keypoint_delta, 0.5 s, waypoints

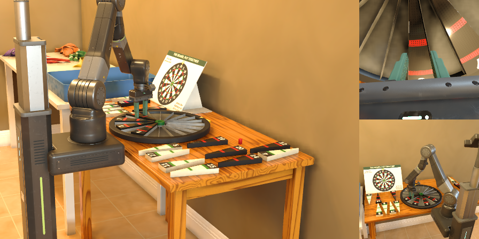R -171 657 2373, 0 100 0, -70 0 -72, 40. Base. Camera 700, 1 28 96, 100 -2 0

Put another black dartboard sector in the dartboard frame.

R499500500511500511490500489
